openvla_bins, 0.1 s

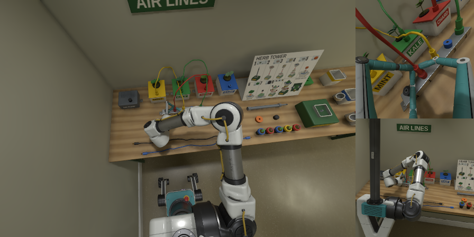R -16 -91 885, 26 -66 71, 30 75 59, 8, tips 0 -8 163, 13 9 167, -6 -3 164. Base. Camera 846, 0 -36 -93

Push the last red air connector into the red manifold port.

127 129 129 128 128 128 22 128 128 128 128 128 127 128 129 128 128 128 128
